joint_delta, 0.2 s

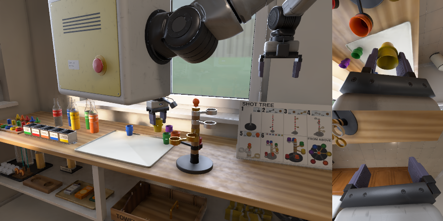R joints -21 125 15 124 114 -65 20, 398 -364 1238, 0 0 -100, 34 -94 0, 94. L joints 84 35 -115 125 69 -70 -14, 365 125 998, 0 1 -100, -95 32 0, 46. Torso joints 563. Base. Camera -432 -508 1294, 78 58 -23, 59 -81 0

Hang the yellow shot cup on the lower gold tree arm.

R501499500500500500499500 L487409531490513470574498 B500500500
